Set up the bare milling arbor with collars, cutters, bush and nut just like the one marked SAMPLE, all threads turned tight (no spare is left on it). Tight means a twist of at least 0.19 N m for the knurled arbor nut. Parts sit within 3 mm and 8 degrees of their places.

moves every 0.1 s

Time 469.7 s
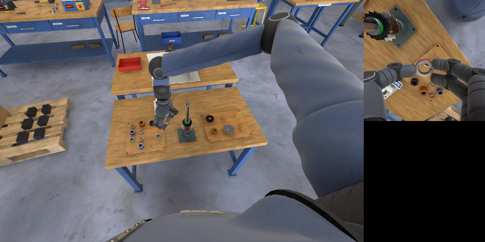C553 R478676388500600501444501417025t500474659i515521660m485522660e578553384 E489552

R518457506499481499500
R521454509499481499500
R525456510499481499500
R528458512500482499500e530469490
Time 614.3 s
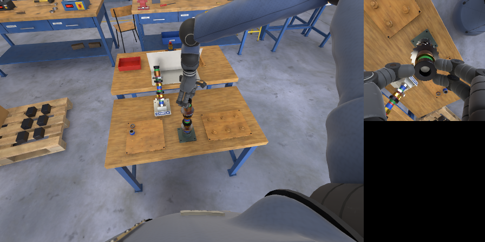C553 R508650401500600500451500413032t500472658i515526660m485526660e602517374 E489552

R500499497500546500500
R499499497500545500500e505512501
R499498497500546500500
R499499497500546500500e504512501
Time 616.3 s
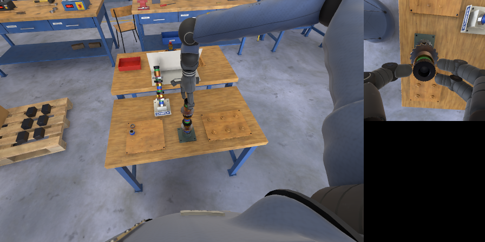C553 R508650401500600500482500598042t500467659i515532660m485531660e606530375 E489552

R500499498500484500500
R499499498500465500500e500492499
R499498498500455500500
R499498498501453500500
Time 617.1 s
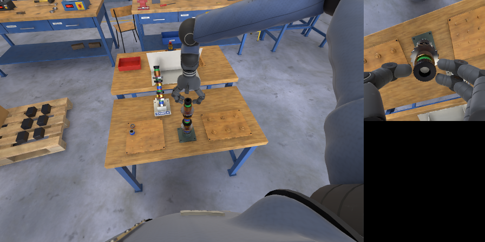C553 R508650401500600500401500513043t500466659i515532660m485532660e604523375 E489552

R499498499500454500500
R499499499501453500500
R500499499501454500500e497492499
R500498499500454500500
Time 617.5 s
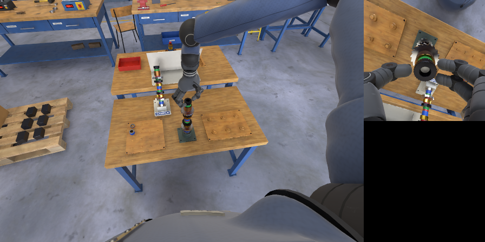C553 R508650401500600500412500452043t500466659i515532660m485532660e603519374 E489552

R499499498500453500500t500502500i500499500m500499500e496490499
R499499499501453500500t500503499i500499499
R499498499501454500500t500505499i500497499m500498500
R499499499500463500500t500502500i500499500m500499500e494493500
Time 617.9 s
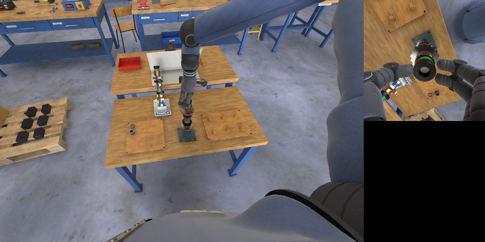C553 R508650401500600500466500406040t500469658i515531660m485531660e601514374 E489552

R499499499500482500500t500502499i500498499m500498499
R498498498500495500500t500499500i500500501m500499500
Rt500498500
Ri500493501m500493501
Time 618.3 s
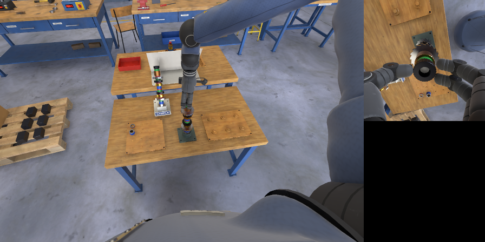C553 R508650401500600500483500402039t500468658i515530660m485530660e600512374 E489552

Rt500501500i500498499m500499500
Rt500507498i500495498m500496499
Rt500513495i500493496m500493496
R499498499500509500500t500513495i500492496m500491496
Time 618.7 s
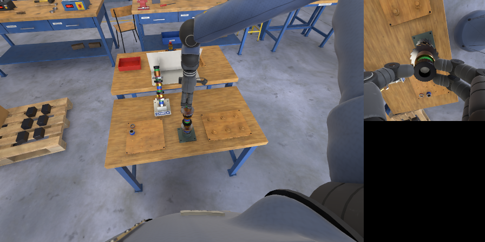C553 R508650401500600500480500402033t500471658i515526659m485527659e600512374 E489552

R499498498500528500500t500513495i500491496m500491496
R499498498500542500500t500514494i500490496m500489496e505512501
R499498498500547500500t500515493i500489495m500488495
R499498498500547499500
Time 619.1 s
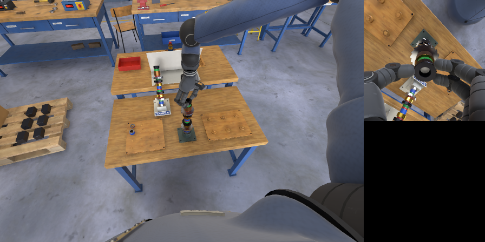C553 R508650401500600500433500426032t500472658i515526659m485527659e602516374 E489552

R499498498500547499500t500516493i500487495m500486495e503512502
R498498498500546500500
R498498498500546500500e504512501
R498498498500547500500
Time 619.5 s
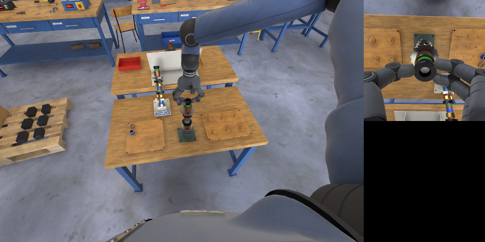C553 R508650401500600500400500498032t500472658i515526660m485527660e604521374 E489552

R498498498500547500500e502512501
R498498499500547499500
R498498499500546499500e503509501
R498498499500546500500
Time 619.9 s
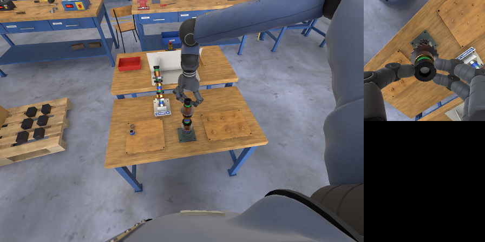C553 R508650400500600500424500565032t500472658i515525660m485527660e605526375 E489552

R498498499500546500500
R499498499499547500500e501511501
R499499500499544500500
R500499500500527500500
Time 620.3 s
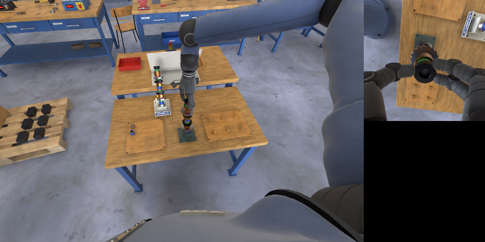C553 R507650400499600500474500597031t500472658i515523659m485527660e606531375 E489552

R502499500500510499500t500516492m500484493
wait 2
Rt500513494i500494497m500488495
Rt500504498i500498499m500495499
Rt500499500i500501500m500501500
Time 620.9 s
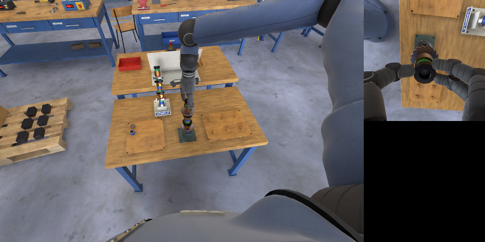C553 R507650400500600500482500598031t500472658i515522659m485528661e606531376 E489552

Rt500498500i500502500m500502500
Rt500497500i500503500m500503500
Rt500496501i500504500m500504500
Rt500492502i500512501m500506501
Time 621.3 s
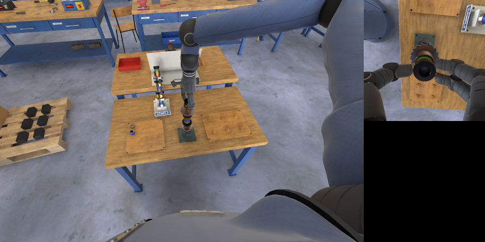C553 R508650401500600500483500598040t500467659i515527660m485532661e606531375 E489552

Rt500492503i500512502
Rt500497501i500509502
Ri500502500
R498497499t500500502i500503506m500504506e501496499
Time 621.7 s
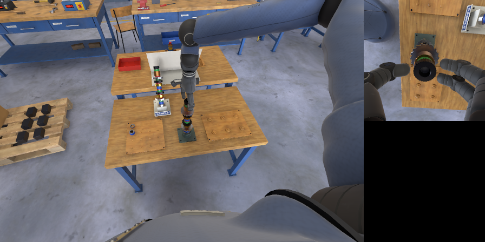C553 R508650400500600500483500598051t500462661i515537662m485536662e606531375 E489552

R499489499t500494511i500510516m500511516e499484498
R500478498t500489515m500510515e499473496
R500467498e502472494
R499462498i500502503m500502503e503475493
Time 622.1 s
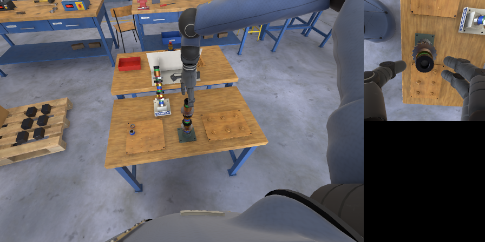C553 R508640400500600500482500598073t500452676i515547677m485547678e606520373 E489552

R499459498e500465491
R499460499e499462490
R499467499t500499500e500475492
R499476499t500499500
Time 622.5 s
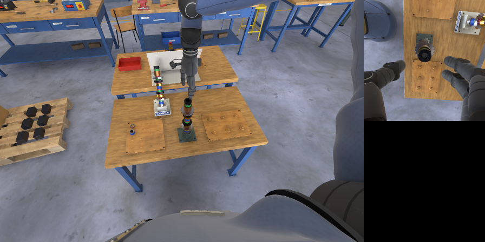C553 R508624401500600500482500598075t500451677i515549678m485548678e606506370 E489552

R500487499
hold
R499500499
hold
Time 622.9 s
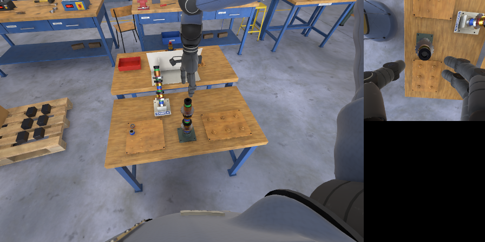C553 R508622401500600500482500598076t500450677i515549678m485548678e606505369 E489552

hold
hold
hold
hold
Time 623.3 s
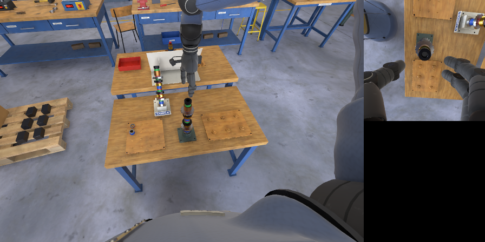C553 R508622401500600500482500598076t500450677i515549678m485548678e606505369 E489552

hold
hold
hold
hold
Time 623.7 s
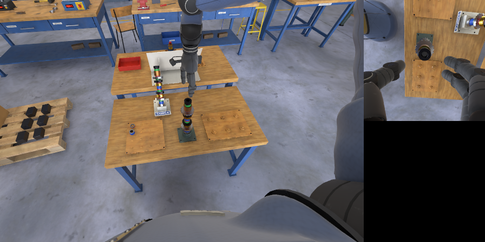C553 R508622401500600500482500598076t500450677i515549678m485548678e606505369 E489552

done
